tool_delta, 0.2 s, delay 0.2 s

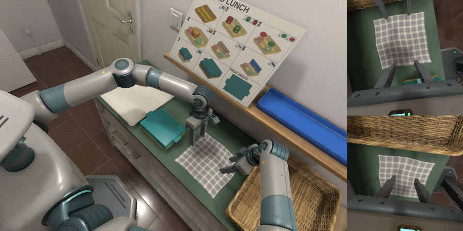R 330 729 282, -19 97 18, -71 0 -71, 66. L 201 729 410, 15 97 -17, -71 -1 -70, 66. Base. Camera 825, 9 80 60, 99 -11 0

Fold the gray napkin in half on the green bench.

R510498497500502501500 L512496504501502500500 B500500500
